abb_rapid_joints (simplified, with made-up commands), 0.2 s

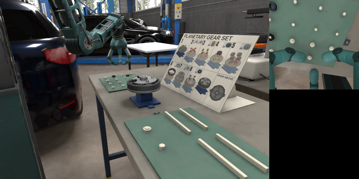R joints -31 11 104 20 -80 151, 413 242 108, 0 -1 -100, -46 -89 1, 34, tips 0 -26 136, 22 13 136, -22 13 137. Torso joints 843. Base. Camera -18 -715 318, 45 83 -32, 87 -49 -5
MoveAbsJ [-31.1,10.8,104.1,19.7,-80.2,151.1], v10, fine, tool0;
g_MoveTo 34.2;
Set_thumb [0.0,-25.7,135.9];
Set_index [21.8,12.6,136.4];
Set_middle [-21.9,12.7,136.7];
Set_torso [843.0];
Set_base [0.0,0.0,0.0];

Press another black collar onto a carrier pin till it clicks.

MoveAbsJ [-37.2,15.4,95.3,16.6,-74.0,155.2], v300, fine, tool0;
g_MoveTo 33.9;
Set_thumb [0.0,-25.6,135.9];
Set_index [21.5,12.4,136.3];
Set_middle [-22.2,12.4,136.6];
Set_base [-0.1,0.0,0.0];
